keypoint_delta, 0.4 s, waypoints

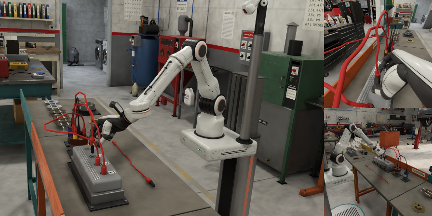R -281 580 1418, -52 80 -28, -48 -1 88, 6, tips 25 46 154, 26 83 156, 9 64 89, -15 60 79, -31 60 72. Base. Camera 1622, 2 26 96, 100 -6 0

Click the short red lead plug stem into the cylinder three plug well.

R500508502498500506504500495t501515494i502487493m500500500r500500500l501499501 B500499500
